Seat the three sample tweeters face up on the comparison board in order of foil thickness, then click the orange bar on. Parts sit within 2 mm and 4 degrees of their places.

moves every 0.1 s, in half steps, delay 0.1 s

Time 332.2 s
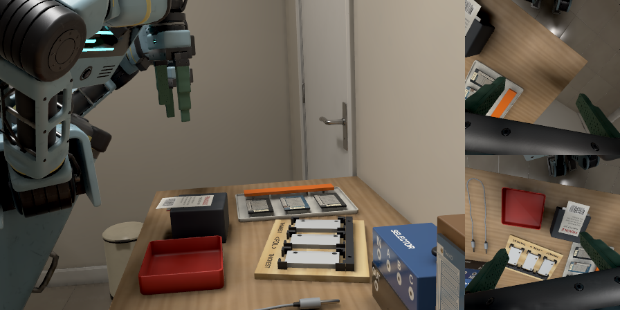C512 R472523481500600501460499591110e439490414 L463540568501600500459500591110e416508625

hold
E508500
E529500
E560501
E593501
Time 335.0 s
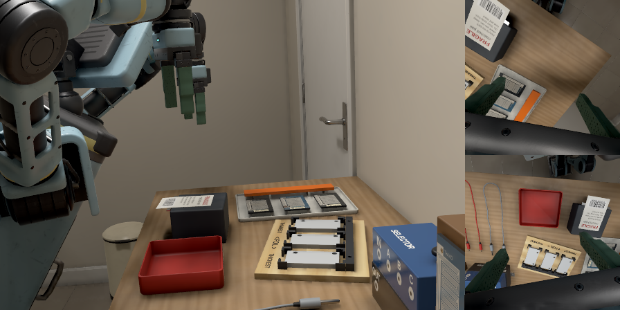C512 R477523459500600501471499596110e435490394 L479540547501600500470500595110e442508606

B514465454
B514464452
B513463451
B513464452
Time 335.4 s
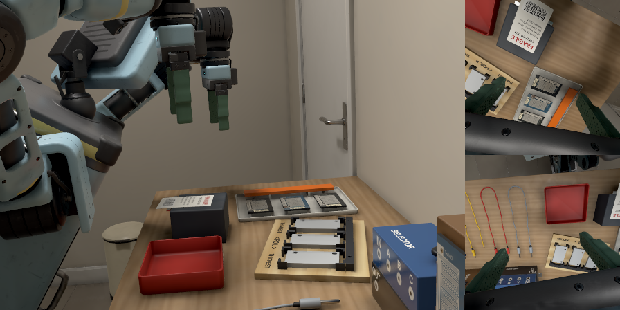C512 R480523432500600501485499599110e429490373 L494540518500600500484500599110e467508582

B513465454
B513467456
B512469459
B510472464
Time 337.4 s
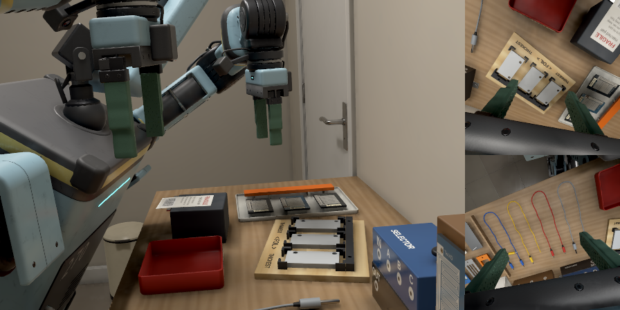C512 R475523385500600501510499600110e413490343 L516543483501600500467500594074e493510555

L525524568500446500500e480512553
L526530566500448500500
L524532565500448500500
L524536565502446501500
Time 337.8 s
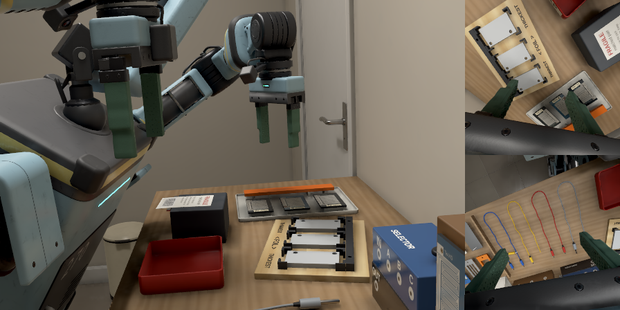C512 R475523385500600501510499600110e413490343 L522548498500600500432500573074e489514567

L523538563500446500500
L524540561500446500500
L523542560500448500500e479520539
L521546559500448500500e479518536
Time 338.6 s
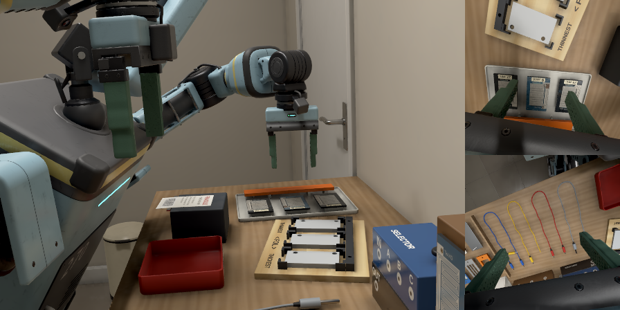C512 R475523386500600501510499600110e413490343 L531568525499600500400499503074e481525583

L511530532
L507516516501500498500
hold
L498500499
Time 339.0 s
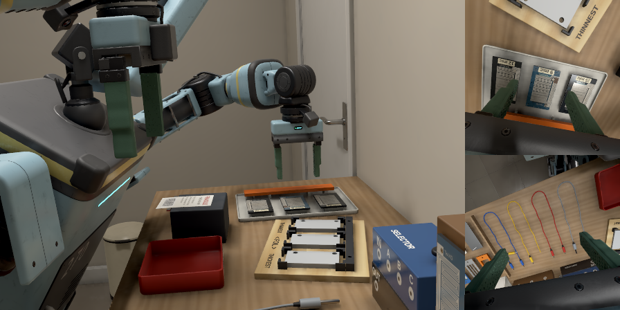C512 R475523386500600501510499600110e413490343 L534574531500600500400500497074e480528585

hold
L499500502
L498510508
L494522518
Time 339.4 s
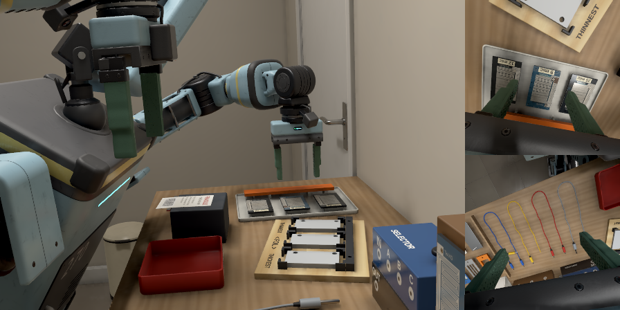C512 R475523386500600501510499600110e413490343 L534574531500600500400500497074e479528586

L493532524
L493536524
L495538520
L494538518e487512513
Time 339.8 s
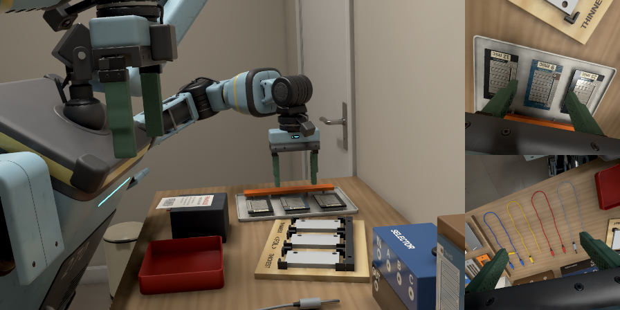C512 R475523386500600501510499600110e413490343 L532581536500600500400500497074e477533589

L496542511e492512509
L499542506e496514507
L499536502e501512503
L499526502e502510501
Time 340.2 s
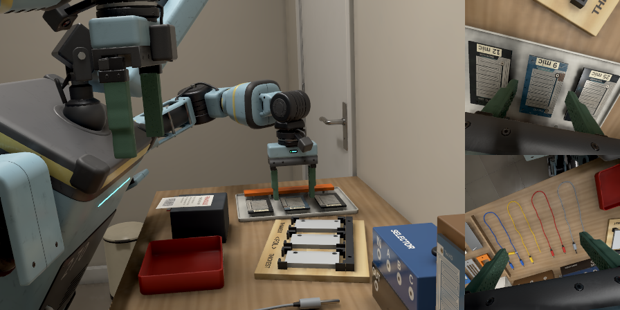C512 R475523386500600501510499600110e413490343 L531590538500600500400500497074e476535591

L500514500e499504502
hold
hold
L500500500500500500481
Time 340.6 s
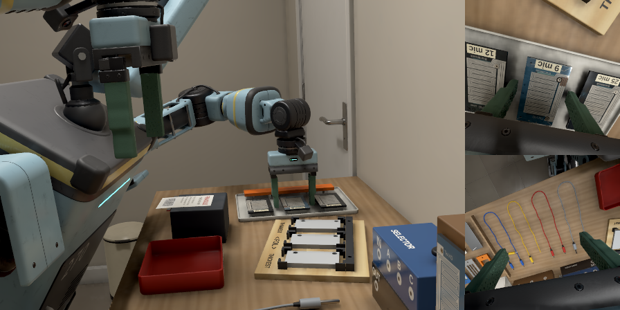C512 R475523386500600501510499600110e413490343 L531592538500600500400500497074e476536591

hold
hold
hold
hold
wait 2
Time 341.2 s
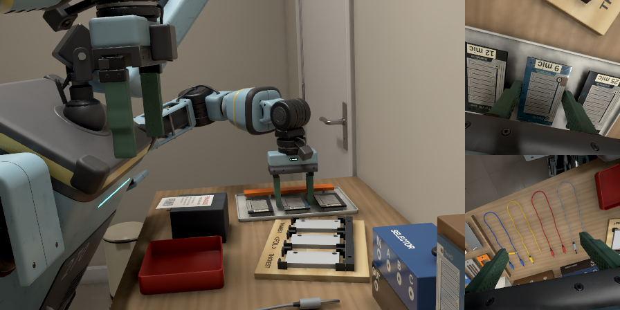C512 R475523386500600501510499600110e413490343 L531592538500600500400500497058e476536591

hold
L500500500500500500496
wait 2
L500480500
L500458500500504500500
L501442494500518500500
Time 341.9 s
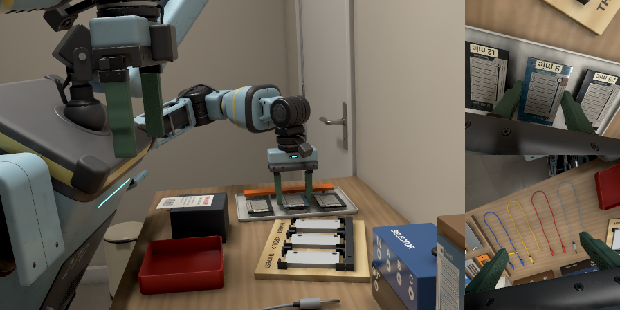C512 R475523386500600501510499600110e413490343 L531588538500600500400500498058e475534591

L501438487500534500500
L504444477500546500500
L506456471500552500500e518476478
L505466464500554500500e520474475
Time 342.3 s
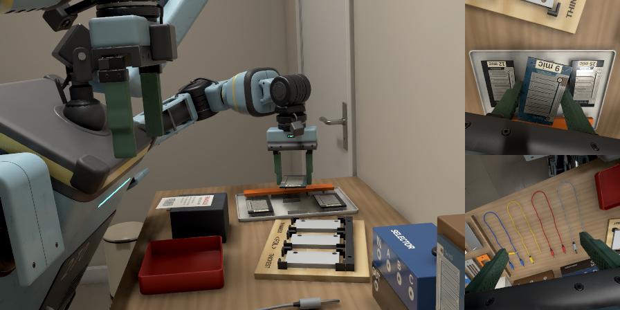C512 R475523386500600501510499600110e413490343 L532576534500600500405500530058e478530588

L506474459500554500500
L506482455500554500500
L508488451500554500500
L508492451500554500500
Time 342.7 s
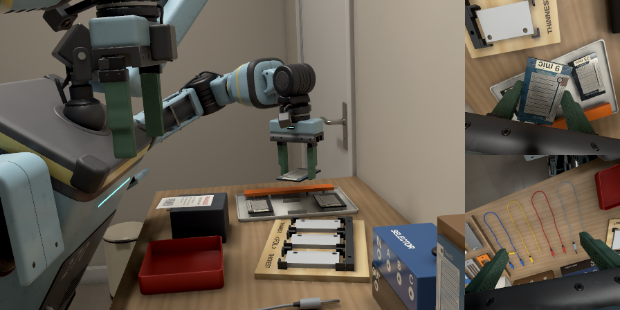C512 R475523386500600501510499600110e413490343 L534572524500600500425500566058e483527581

L506496450500554500500
L506500450500554500500e527494467
L509502450498554499500e525492466
L508504451498554499500
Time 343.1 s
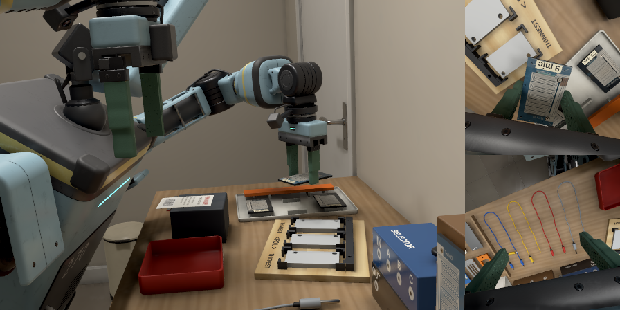C512 R475523386500600501510499600110e413490343 L535571513500600500458500591058e489526574

L505508452500554500500
L507514453500554500500
L507518453500554500500
L507530457500552500500
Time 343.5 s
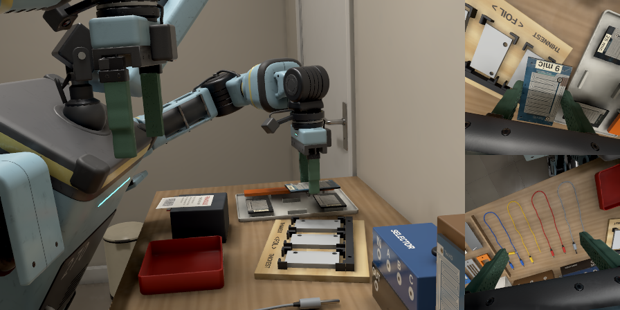C512 R475523386500600501510499600110e413490343 L537574502500600500499500600058e495527567

L505542464500546500500e519516476
L503546479500530500500e513516487
L501540491e507516497
L500522500e502508501
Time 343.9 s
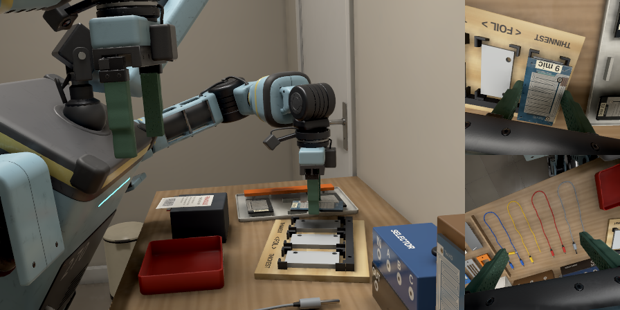C512 R475523385500600501510499600110e413490343 L538583497500600501522499598058e498531563

L499508502
hold
hold
L499510502
L499522502
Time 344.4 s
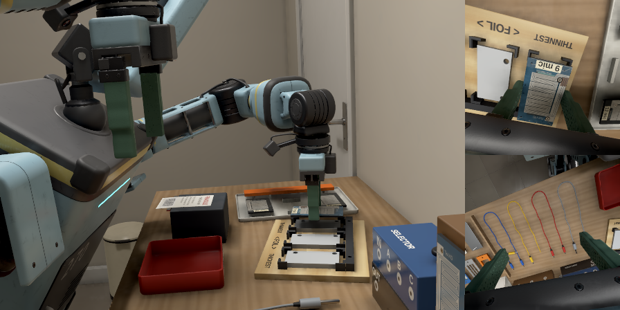C512 R475523385500600501510499600110e413490343 L538585497500600500522499598058e498532563

L499524502
L500516500
L500512500
L500508500
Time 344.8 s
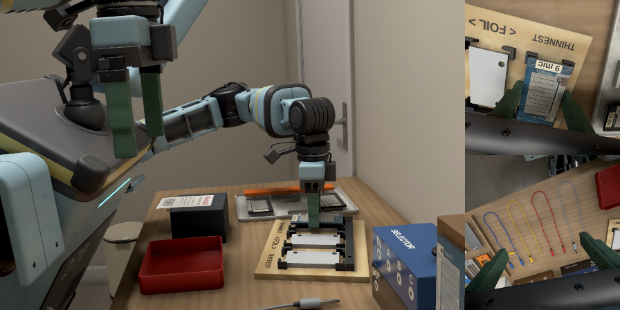C512 R475523386500600501510499600110e413490343 L537589498500600501521499598058e499534564

L500506500
L500504500
hold
L500500500
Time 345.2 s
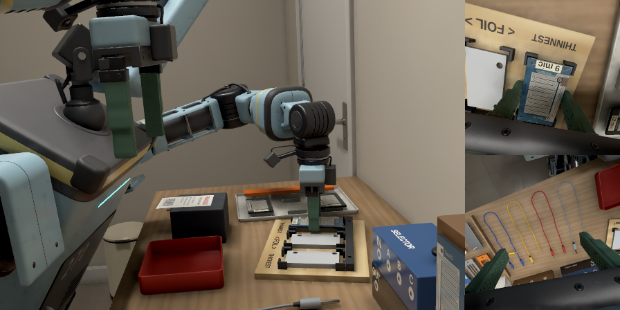C512 R475523386500600501510499600110e413490343 L537590498500600500521499598058e499534564

hold
hold
L500500500500500500516
hold
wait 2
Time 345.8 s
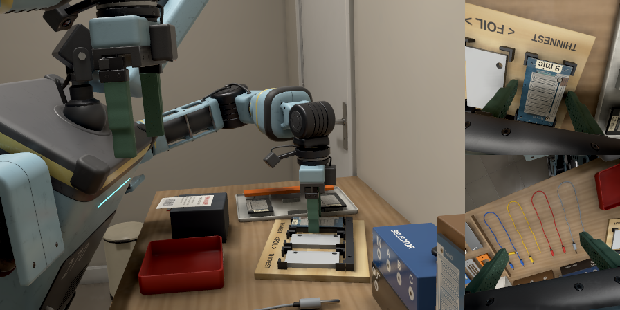C512 R475523386500600501510499600110e413490343 L537590498500600500521499598074e499534564

L500490500
L500472500
L502452504498490499500
L506440510499474502500
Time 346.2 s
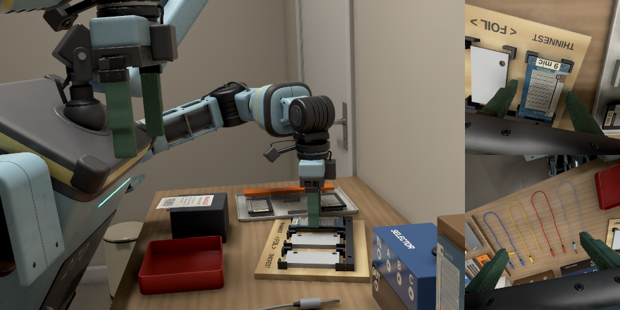C512 R475523385500600501510499600110e413490343 L538585498500600500519500598074e498532564

L508442521500460500500e488468505
L511456528500452500500e486470508
L514468536500446500500
L515478541500444500500
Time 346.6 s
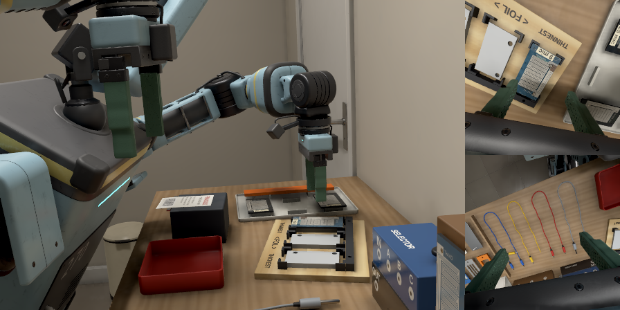C512 R475523385500600501510499600110e413490343 L540574504500600500484500599074e495527566

L517482542500446500500
L518488543500446500500
L519494546500446500500
L518498548502446501500e488498516
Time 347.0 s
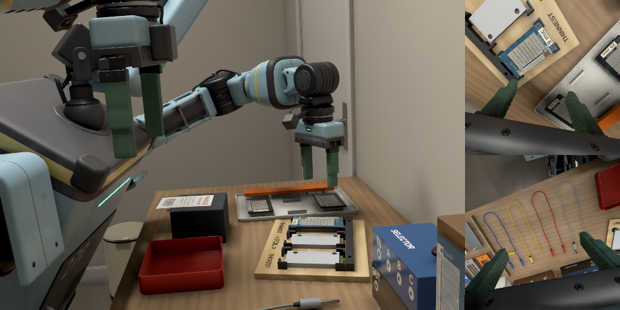C512 R475523385500600501510499600110e413490343 L544571513500600499445501583074e492526570

L518500548502446501500e486494515
L517500545500446500500
L517504545500446500500
L517508545500446500500
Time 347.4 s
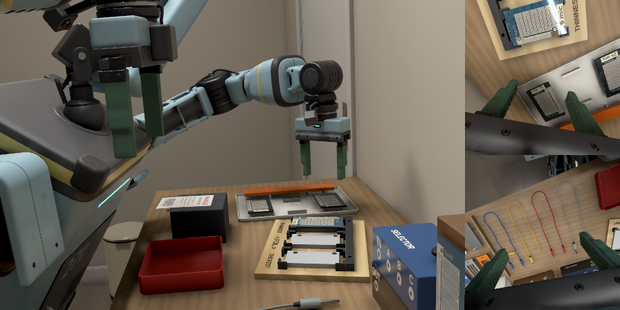C512 R475523385500600501510499600110e413490343 L548572524500600500416500554074e490526574

L517512545501446498500
L518516543501446498500e494502510
L516526540500448500500
L514538536500450500500
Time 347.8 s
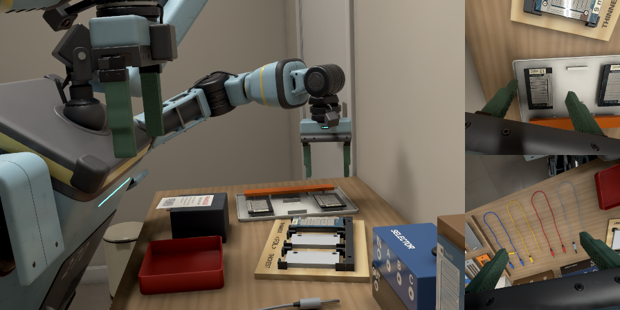C512 R475523386500600501510499600110e413490343 L551575533500600500401500515074e488528577

L510546527500462500500
L506544513500482500500
L502532504
hold
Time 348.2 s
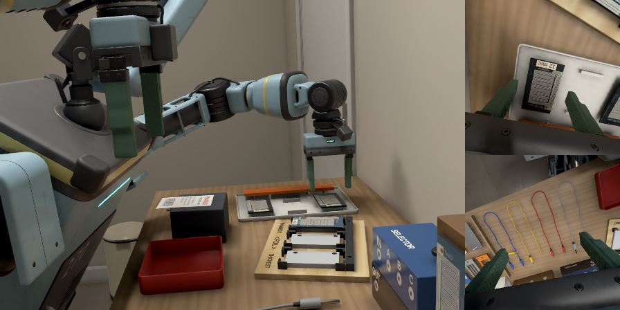C512 R475523386500600501510499600110e413490343 L553584537500600500400500498074e488532578

L500502500500500500500
hold
hold
L499514506
L497530512
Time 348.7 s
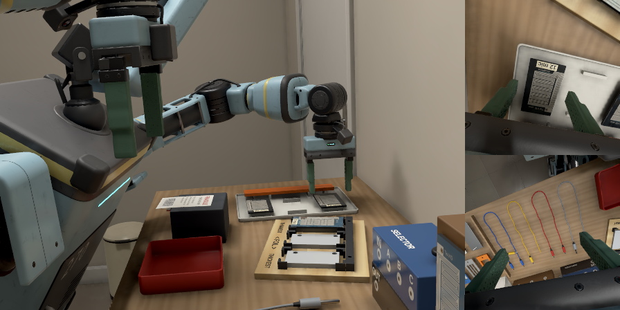C512 R475523385500600501510499600110e413490343 L553586537500600500400500498074e488532579

L497532510
L500526504e499502502
L499518502
L500510500
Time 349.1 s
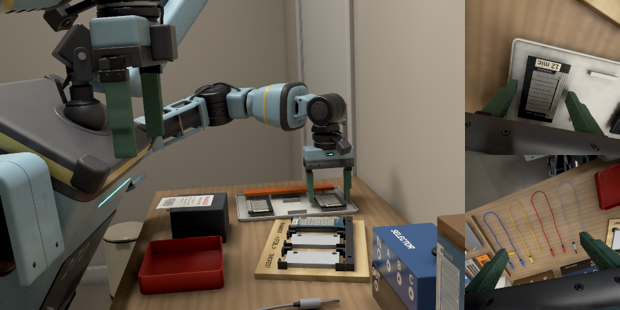C512 R475523385500600501510499600110e413491343 L552592539500600500400500498074e487534580

hold
hold
L500500500500498500481
hold
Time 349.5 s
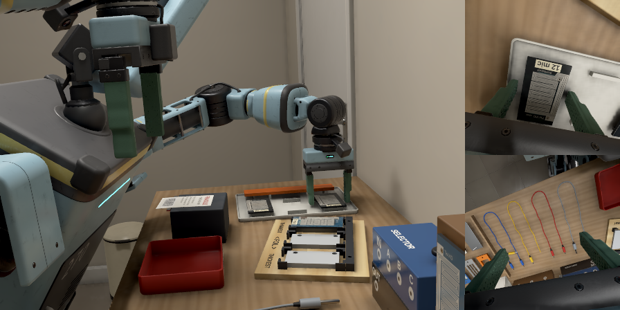C512 R475523386500600501510499600110e413490343 L552592539500600500400500497067e487534580

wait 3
L500500500500500500496
hold
hold
L500480500
L499458497500504500500
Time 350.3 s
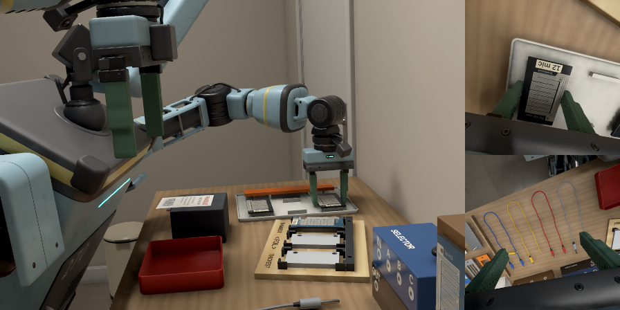C512 R475523386500600501510499600110e413490343 L552591539500600500400500497058e487534580

L496438486501518498500
L492430474502534501500
L488438458502546501500
L483454446500554500500e508474479
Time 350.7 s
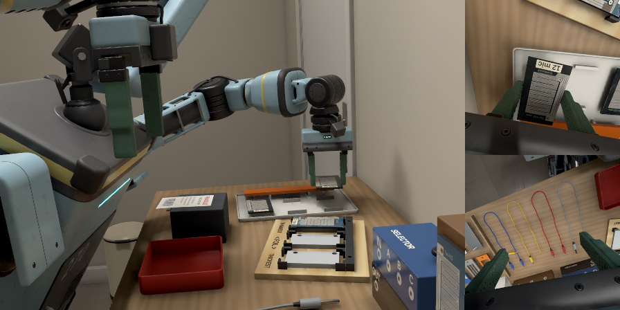C512 R475523386500600501510499600110e413490343 L551577533500600500402500520058e488529577

L480468439500556500500
L479478437499554502500
L480486432499554502500
L479492429498556499500
